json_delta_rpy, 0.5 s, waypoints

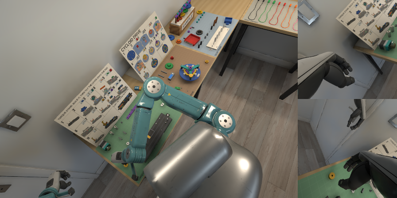R 408 102 89, 0 -1 -100, 90 44 0, 36, tips 15 21 125, 24 72 126, 6 72 125. L 571 319 144, -1 0 -100, -95 30 1, 16, tips 15 -31 125, 24 -63 126, 7 -63 126. Base. Camera 156 47 916, 36 -33 -87, -83 -55 -13

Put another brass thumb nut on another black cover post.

{"right": {"position": {"x": -1.6, "y": 15.2, "z": -73.4}, "rotation": {"roll": 0.3, "pitch": 0.0, "yaw": 0.8}, "thumb": {"thumb_x": -0.1, "thumb_y": 0.2, "thumb_z": 0.0}, "index": {"index_x": 0.0, "index_y": -0.1, "index_z": 0.0}, "middle": {"middle_x": 0.0, "middle_y": -0.1, "middle_z": 0.0}}, "left": {"position": {"x": 0.4, "y": -0.2, "z": 0.0}, "thumb": {"thumb_x": 0.1, "thumb_y": 0.6, "thumb_z": 0.0}, "index": {"index_x": 0.0, "index_y": -0.1, "index_z": 0.0}, "middle": {"middle_x": 0.0, "middle_y": -0.1, "middle_z": 0.0}}, "base": {"forward": 0.0, "left": -0.1, "turn_left": 0.0}}
